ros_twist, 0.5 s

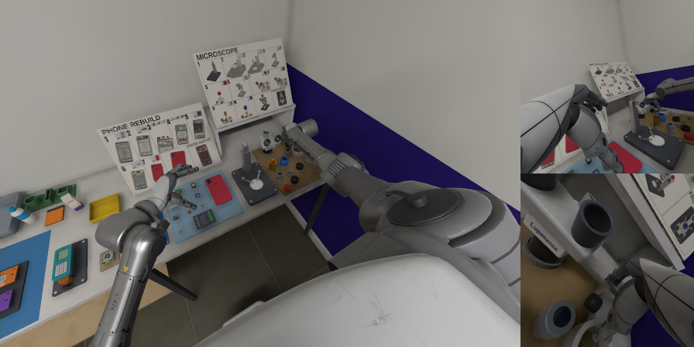R 769 -583 32, 18 -24 -95, 98 4 17, 89, tips 10 -3 134, 25 106 137, 7 99 135, -11 43 66. L 553 -31 222, 19 -65 -73, -80 33 -50, 104, tips 9 10 133, 25 -112 135, 7 -113 135, -11 -113 131. Base. Head -29 50. Camera 123 -39 742, 56 -31 -77, -49 -87 0

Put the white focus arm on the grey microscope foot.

right_twist: {linear: {x: -0.026, y: -0.014, z: 0.096}, angular: {x: 0.00, y: -0.01, z: 0.00}}
right_gripper: {position: 0.072}
right_thumb: {thumb_x: -0.001, thumb_y: 0.003, thumb_z: 0.000}
right_index: {index_x: 0.000, index_y: 0.002, index_z: 0.000}
right_middle: {middle_x: -0.001, middle_y: -0.002, middle_z: 0.000}
right_ring: {ring_x: 0.000, ring_y: 0.003, ring_z: -0.009}
left_twist: {linear: {x: 0.001, y: 0.000, z: 0.000}, angular: {x: 0.00, y: 0.00, z: 0.00}}
left_gripper: {position: 0.104}
left_thumb: {thumb_x: 0.000, thumb_y: 0.000, thumb_z: 0.000}
left_index: {index_x: 0.000, index_y: 0.000, index_z: 0.000}
left_middle: {middle_x: 0.000, middle_y: 0.000, middle_z: 0.000}
left_ring: {ring_x: 0.000, ring_y: 0.000, ring_z: 0.000}
cmd_vel: {linear: {x: 0.000, y: 0.000}, angular: {z: 0.000}}
head: {pan: 0.00, tilt: 0.00}
